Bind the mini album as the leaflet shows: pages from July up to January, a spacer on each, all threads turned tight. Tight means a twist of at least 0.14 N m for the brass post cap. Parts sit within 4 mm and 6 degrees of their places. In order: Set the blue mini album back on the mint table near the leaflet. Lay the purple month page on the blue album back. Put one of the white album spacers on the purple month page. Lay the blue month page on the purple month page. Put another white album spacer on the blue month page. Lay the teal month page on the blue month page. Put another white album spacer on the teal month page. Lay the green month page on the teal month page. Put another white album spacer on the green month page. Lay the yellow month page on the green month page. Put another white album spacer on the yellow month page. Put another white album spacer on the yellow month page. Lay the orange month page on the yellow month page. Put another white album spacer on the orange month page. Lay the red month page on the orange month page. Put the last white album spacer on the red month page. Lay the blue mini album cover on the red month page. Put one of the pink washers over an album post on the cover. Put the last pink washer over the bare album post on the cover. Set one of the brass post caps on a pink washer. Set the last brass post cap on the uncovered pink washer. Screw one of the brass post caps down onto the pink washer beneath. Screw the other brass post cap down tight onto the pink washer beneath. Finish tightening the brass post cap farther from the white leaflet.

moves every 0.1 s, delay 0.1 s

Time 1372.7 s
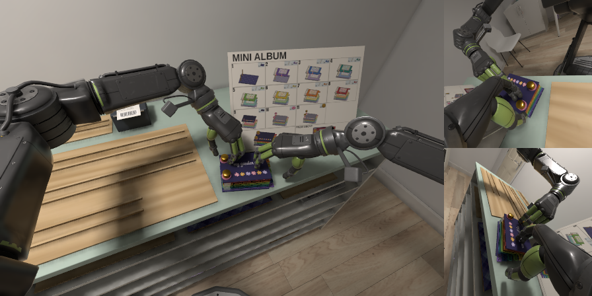C545 R531602334475596510408473528067t515506624i523588625m506587625r490540566l479539559e618561272 L497599343498600497409499541034t515478624i524429625m506429625r490460563l478461558e416546317 E506546

Rm500488502 L500486500r500500502l501500501
L500482501r500500502
L499482501500500500500
L499489500
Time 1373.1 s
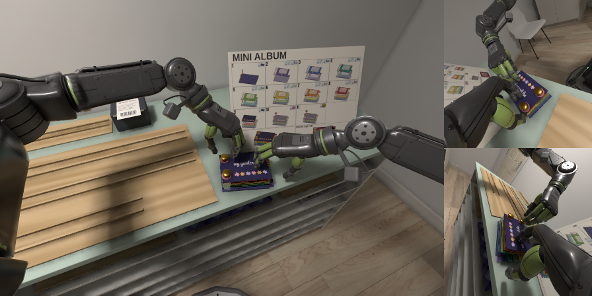C545 R531602334475596510408473528067t515506624i523588625m506588625r490540566l479539559e618561272 L497594343499600496402500519034t515478624i524429625m506429625r490460565l479461559e410542314 E506546

Rm499488502
hold
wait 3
L501501501
hold
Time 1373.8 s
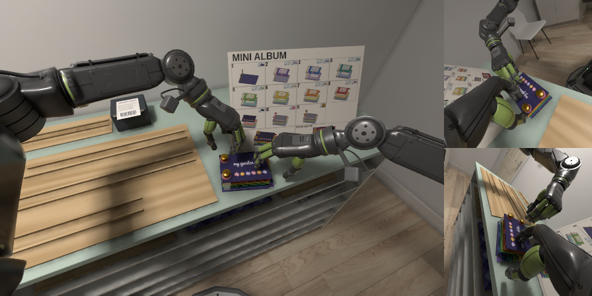C545 R531602334475596510408473528067t515506624i523588625m506588625r490540566l479539559e618561272 L497591343499600496402500518034t515478624i524429625m506429625r490460566l479461559e410541314 E506546

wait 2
Lt500501501i500498501
Lt500508502i500490503m500494501r500501505l500501501
Lt500520502i499478502m499483502r499499525l501502514
Rm500488503 Lt500529499i498474500m498476502r496473550l499491538
Lt500527497i497476497m498473500r496447551l493459547
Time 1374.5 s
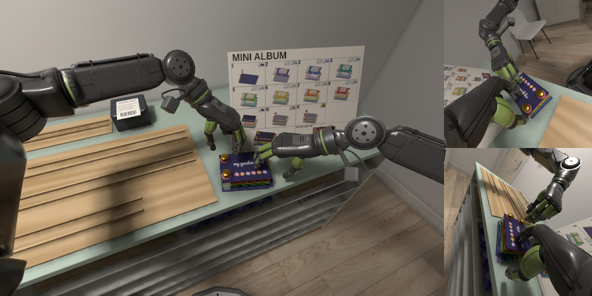C545 R531602334475596510408473528067t515506624i523588625m506588625r490540566l479539559e618561272 L497591343499600496402500518050t515486626i524418628m506423627r490462573l479462562e410541314 E506546

R502519498 Lm498480498r498436530l492436529
Lr501462508l492445507
Rm499488502 Li500497499r501481498l499472495
Lr500492498l500490496
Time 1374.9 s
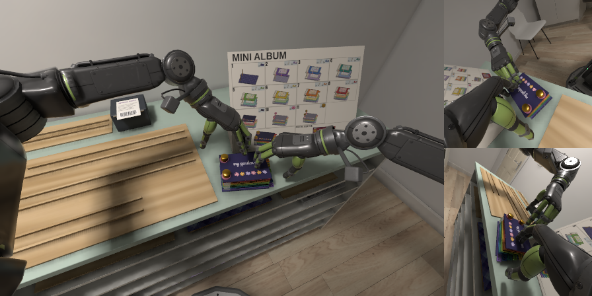C545 R531602334475596510408473528067t515506624i523588625m507588626r490540566l479539559e618561272 L497591343499600496402500518096t515512623i521397625m504395626r487401623l472406607e410541314 E506546

Rm499488501 Lt501489501i500511500m500511499r500508499l502508504
Lt500484502i500512501r500510499
Lt500485501i500513500m500511500r500511500l500511504
Rm499489501 Lt500488500i500511500m500512500r500511500l500512502
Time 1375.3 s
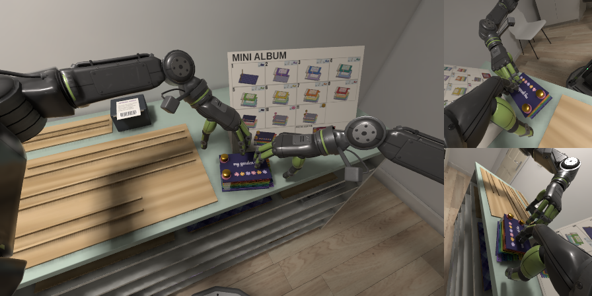C545 R531602334475596510408473528067t515506624i523588625m506588625r490540566l479539559e618561272 L497591343499600496402500518084t515503624i521405626m504403625r488404622l473406608e410541314 E506546

Lt500489500i500512500m500512500r500512500l500512500
Lt500488500i500512500m500512500r500511500
Lt500489500i500512500m500512500r500512500l499508499
Lt500490500i500510500m500512500r500511500
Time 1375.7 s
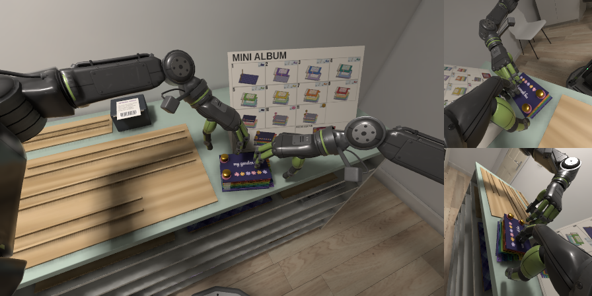C545 R531602334475596510408473528067t515506624i523588625m506588625r490540566l479539559e618561272 L497591343499600496402500518056t515489625i521419625m504416625r488417622l473421609e410541314 E506546

Rm499489502 Lt500492500i500505500m500505500r500505500l500504500
Lt500497500i500503500m500505500r500504500
Lt500501500m500501500
Lt501495499i500505500m500503500
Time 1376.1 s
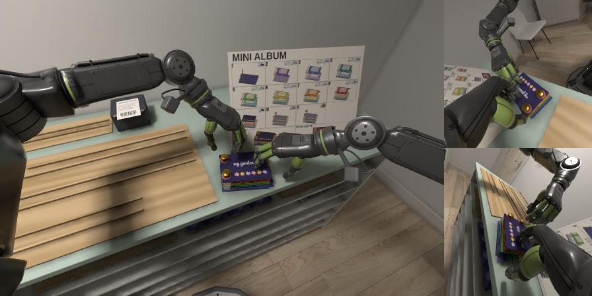C545 R531602334475596510408473528067t515506624i523588625m506588625r490540566l479539559e618561272 L497591343499600496402500518036t515479625i521428625m504427625r488427622l473426609e410541314 E506546

Rm500489503 Lt500499500i500501500m501500500
Lt500493499i500503500m500502500
L500503501t500501500i500498500m500501500
L500507500502500500500t500501500e500499500
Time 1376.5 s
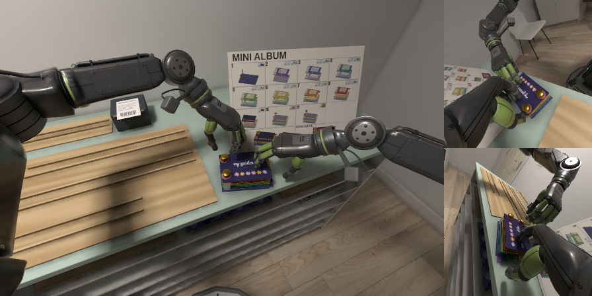C545 R531602334475596510408473528067t515506624i523588625m507588625r490540566l479539559e618561272 L497591343499600496402500518031t515475624i521431626m504428625r488428622l473426609e410541314 E506546

L500512500503500499500e498499499
L500514501504500499500e497503499
L500514501
L500512501501500500500
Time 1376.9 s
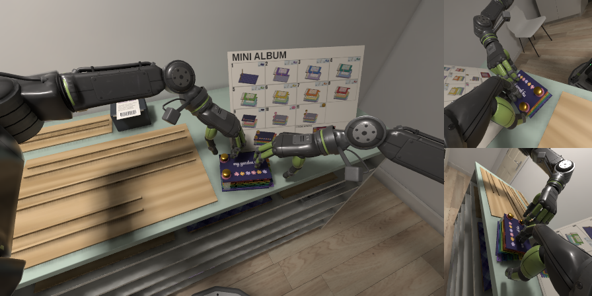C545 R531602334475596510408473528068t515506624i523588625m507588625r490540566l479539559e618561272 L497596343500600501402500519033t515477624i521429626m504429625r488428622l473426609e409541314 E506546

L500508501
hold
Rm499488502
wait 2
Lt500489500i500512500m500511500r500512500l500512500
L499500501500501500500t501491498i500505499m500502499r500506500l500506500
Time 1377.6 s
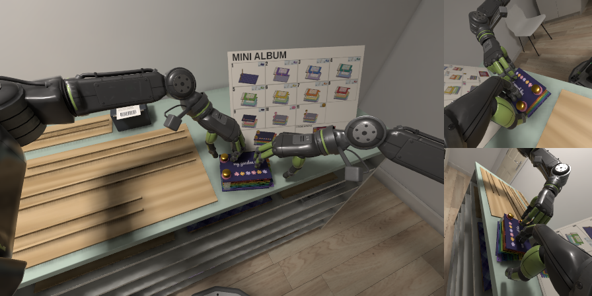C545 R531602334475596510408473528067t515506624i523588625m506588625r490540566l479539559e618561272 L497599343500600502402500519033t515477624i521429626m504429625r488428622l473426609e409543314 E506546

L499500500500502500500t500497500i500504500m500503500
Rm499488502 L500500500500503500500t500497500i500505500m500505500r500504499l500504500
L500500501500507499500t499504501i500499500m500504501
L499500501500513499500m500505500
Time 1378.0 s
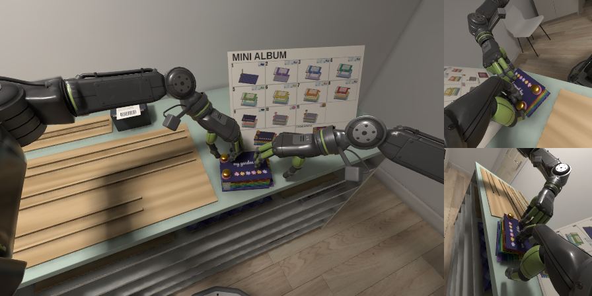C545 R532602334475596510408473528067t515506624i523588625m506588625r490540566l479539559e618561272 L497599343500600502402499521021t515471624i521435626m504434625r488435622l472434609e409543314 E506546

L499500502500523500500t501490497i500507498m500501499r500505500l500504500
L500501501500531500500t502475491i500516496m500506497e525506510
L500501501500535500500t504463483i499522492m501509495
L500500501500536500500t503469486i499518493
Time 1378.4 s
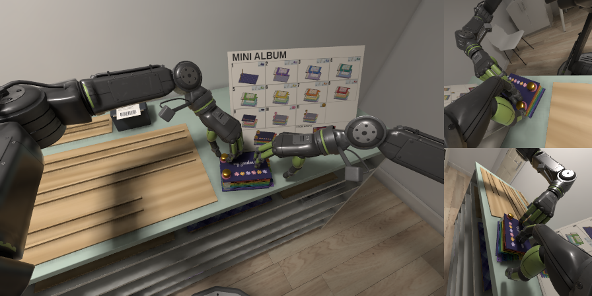C545 R531602334475596510408473528067t515506624i523588625m506588625r490540566l479539559e618561272 L497599343501600502414500551014t516468623i521439625m504438625r487442621l472440609e416546317 E506546

L501501501500536500500t503469486i498520492m501510496r500501500l500501500
L501501500500536500500t502471487i499519492e537500507
R502518497 L501501500500537500500t501474489i499517493m500509497
L501501500500534500500t500476490i500515494m501507497
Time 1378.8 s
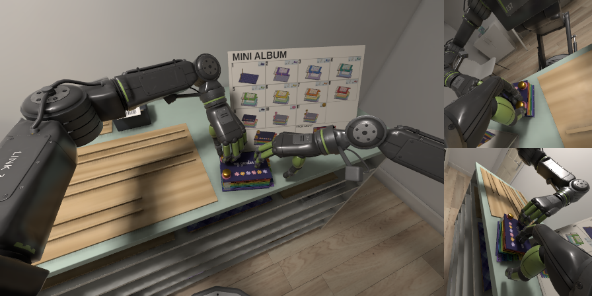C545 R531602334475596510408473528067t515506624i523588625m506588625r490540566l479539559e618561272 L497599343501600501453500588012t517466623i521439625m504439625r487443621l472441609e430548321 E506546

Rm499489501 L500501499500521500500t499479492i499513495m501506497
Lt498482493i499512496m501505498
L500501499t498483494i498510496m500504498
Lt498484495i498510497
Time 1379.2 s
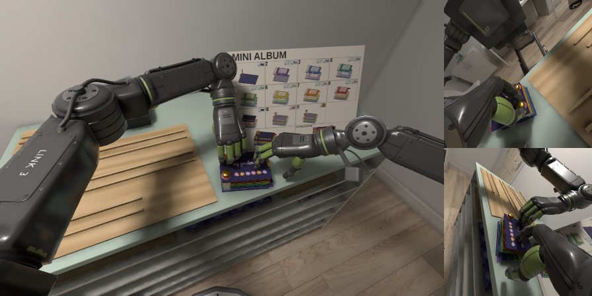C545 R531602334475596510408473528068t515506624i523588625m506588625r490540566l479539559e618561272 L497599343501600500484500599012t517467623i522440625m504439625r487444621l472441609e439549321 E506546

R502518498 L499500500500500500500t498484495m501504499
hold
Rm499488502
hold
L500500501
hold
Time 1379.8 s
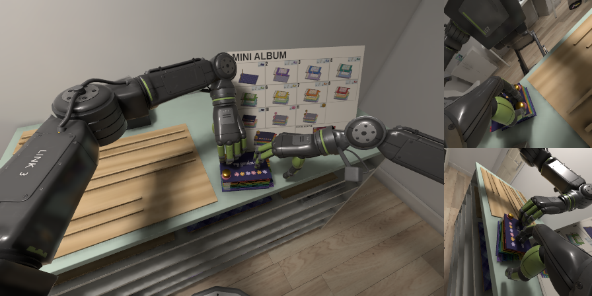C545 R531602334475596510408473528068t515506624i523588625m506588625r490540566l479539559e618561272 L497598343501600500484500599014t516468624i521440625m504438625r487444621l472441609e439549321 E506546

Rm499488503
hold
Lt498485495i500509497
L500501500t499493498i500505499m500502499
L501501500500498500500t500501500i500499500m500499500
L501501500500496500500t500502500i500497500m500497500r500497500l500497500
L500501500500494500500t500504500i499495500m500495500r500495500l500495500
L500501500500481500500t499505500i500492500m500494500r500488500l501491500
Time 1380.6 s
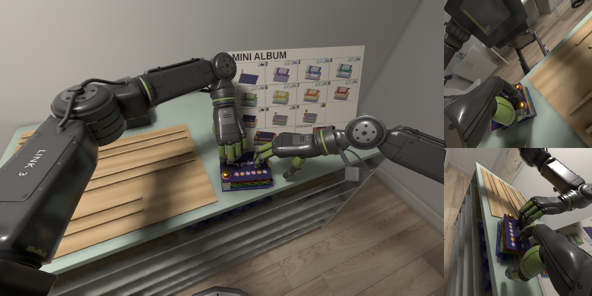C545 R531602334475596510408473528067t515506624i523588625m506588625r490540566l479539559e618561272 L497598343501600501481500598017t517470624i521438626m504437625r487443621l472441609e439549321 E506546

L500500501500464500500t498506500i500494500l500491500e462500495
Rm500487501 L498500501499453500500l500493500
L498499501499450501500t499501500l500496500e452496489
L499499501499449501500
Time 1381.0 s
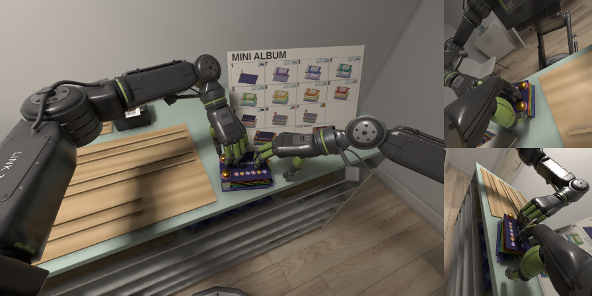C545 R531602334475596510408473528068t515506624i523588625m506588626r490540566l479539559e618561272 L497599343501600502439499579030t515476624i521431625m504431625r487432621l472431609e425549320 E506546

L500499501500449500500e458485484
L500500501500462499500
L500499500499484499500
hold
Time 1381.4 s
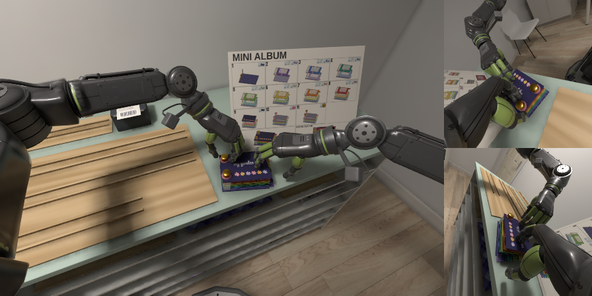C545 R532602334475596510408473528067t515506624i523588625m507588625r490540566l479539559e619561272 L497599343500600502402500522029t515476624i521431625m504431625r487431621l472429609e409544314 E506546

L500500502500500500500
Lt500499500i500502500m500501500r500501500l500501500
Rm499488502 L500500501t500495500i500505500m500505500r500505500l500505500
L500500501500501500500i500505500
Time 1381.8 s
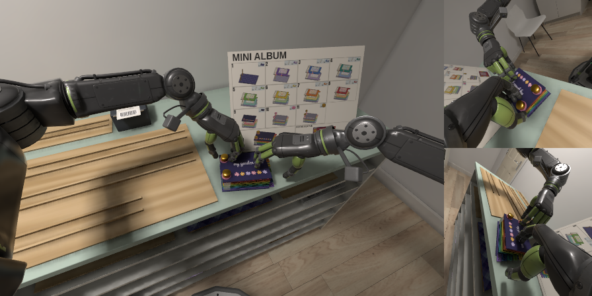C545 R531602334475596510408473528067t515506624i523588625m507588625r490540566l479539559e618561272 L497599343500600501402500519028t515475624i521432625m504432625r487432621l472429609e408544314 E506546

L500500501500502500500i500505500m500505500r500505500l500505500
L500501501500502500500t500497500i500505500m500505500r500505500l500505500
L500501501500505500500t500497501i500501500m500505500
Rm499488501 L500500501500510500500t500497500m500500499
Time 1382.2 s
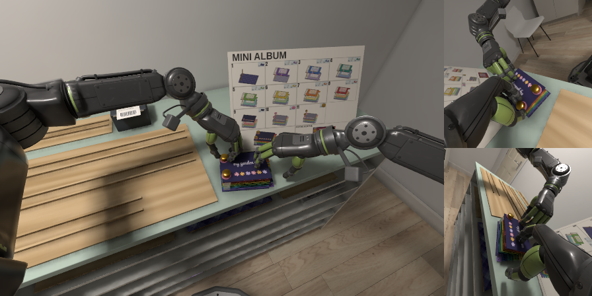C545 R531602334475596510408473528067t515506624i523588625m506588625r490540566l479539559e618561272 L497599343500600502402500522018t515470624i521437626m504437626r487438622l472436609e409545314 E506546

L499500501500519500500t500501500i500502499m500502499r500502500l500502500
L499501501500529500500t500490496i500509497m500504498r500505500l500505500
L500501501500534500500t501481493i500514496m500508498e528506510
L500500501500535500500t502475490i499516495m500509497
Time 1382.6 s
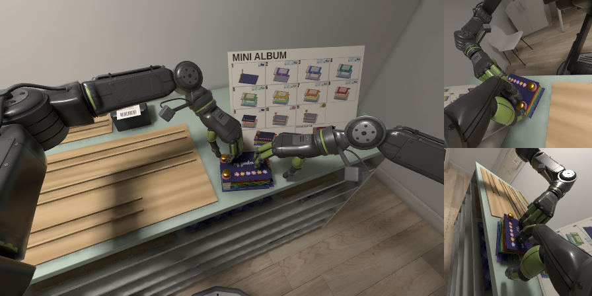C545 R531602334475596510408473528067t515506624i523588625m506588625r490540566l479539559e618561272 L497599343501600501415500553015t516468624i521438625m504438625r487442622l472440609e415548317 E506546

L500500501500536499500t501478492i499514496
L500500500500537499500t499484495i499511497m501506498e537500508
L500500500501537500500t498483494i499512496
L500501500501536500500i499511496
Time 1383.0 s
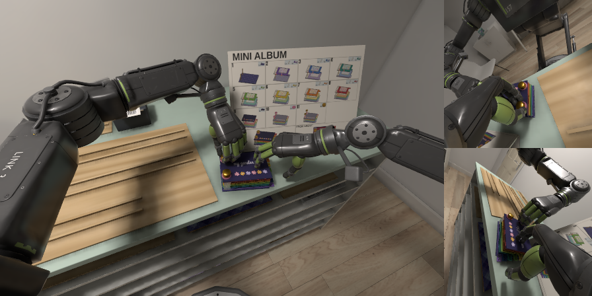C545 R531602334475596510408473528067t515506624i523588625m506588625r490540566l479539559e618561272 L497598343502600501455500589013t518467624i521440626m503440625r487445622l472442609e429549320 E506546

Rm499489502 L500501500500526500500t497483494i499510496
L500501500500512500500t496485495i500509497m501504498
Lt496487496i500508497
Lt495488496i500507498
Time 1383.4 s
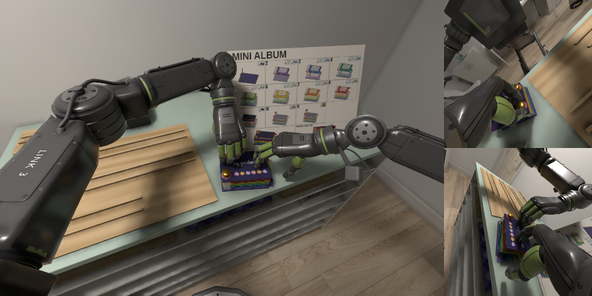C545 R531602334475596510408473528067t515506624i523588625m506588625r490540566l479539559e618561272 L497598343502600500484500599013t518468624i521440625m504440625r487445622l472442609e439549321 E506546

Rm499488503 Lt495489497i499506498m500503499
Lt498495498i500503499m500501499
L500501500500499501500t501500500i500499500m500499500
L500502500500496501500t500502500i500497500m500497500r500497500l500497500
L500502501500493500500t500503500i500495500m500496500r500495500l500495500
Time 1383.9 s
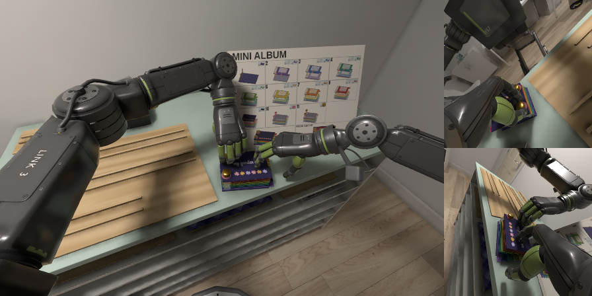C545 R531602334475596510408473528068t515506624i523588625m506588625r490540566l479539559e618561272 L497598343501600500483500598016t519470624i522439625m504439625r487444622l472442609e439549321 E506546

L500501501500481500500t499506500i500492500m500493500r500488500l499488500e480500498
L499500501500464501500t497506500i500494500l499489500
L499499501500453500500t497503500r500492500l501492500e453497493
Rm499487501 L499500501500450500500
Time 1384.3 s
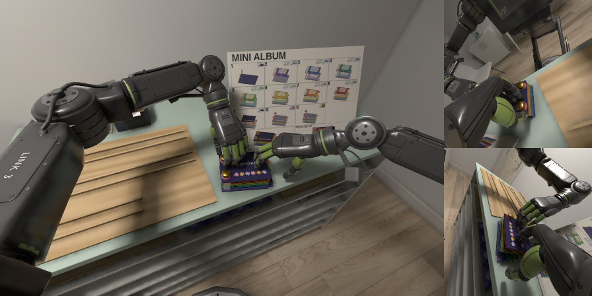C545 R531602334475596510408473528068t515506624i523588625m506589626r490540566l479539559e618561272 L497600343500600501446499584029t517476624i521432625m504432625r487433622l471431609e431550321 E506546

L499499501500450500500t499499500r500498500l501499500e453492486
L499500501499449500500
L500499500499463499500
L501499500500483499500
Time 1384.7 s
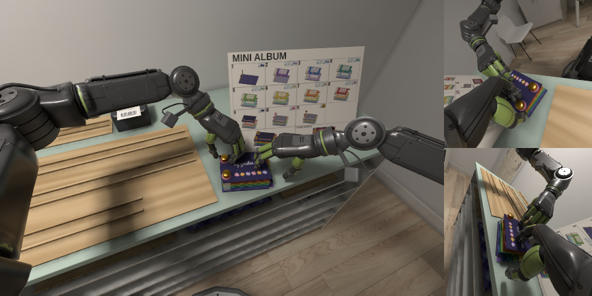C545 R532603334475596510408473528067t515506624i523588625m506588625r490540566l479539559e618561272 L497600343500600501404500527029t515475624i521431625m504432625r487431622l472429609e412547315 E506546

hold
hold
Lt500499500i500501500m500501500r500501500l500501500
Lt500495500i500504500m500505500r500505500l500505500
Rm500489501 L500500501500501500500
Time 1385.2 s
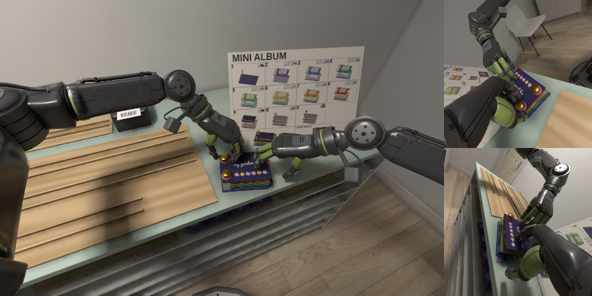C545 R531603334475596510408473528067t515506624i523588625m506588625r490540566l479539559e618561272 L497600342500600502402500519029t515475624i521432625m504432625r487431622l472429609e408546314 E506546

L500500501500502500500i500504500m500505500r500505500l500505500
L500500501500504500500t499496500i500505500m500505500r500505500l500505500e503497501
L500500501500507500500
L500500500500512500500t500496500i500504500m500500499r500503500
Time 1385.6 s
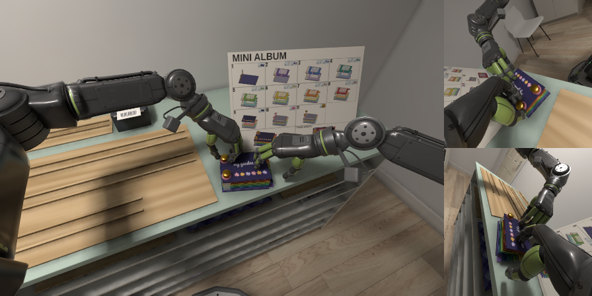C545 R531602334475596510408473528067t515506624i523588625m507588625r490540566l479539559e618561272 L497599342500600502403500522018t515470624i521436625m504437625r487437622l472435609e409545314 E506546

L499501501500523500500t500494498i499503499m500502499r500505500l500504500
Rm499488502 L499501501500532500500t502482494i499508497m500505498r500504500
L500500501500535500500t502478491i499512495m501508497e531506511
L501500501500535500500t500478492m501508497
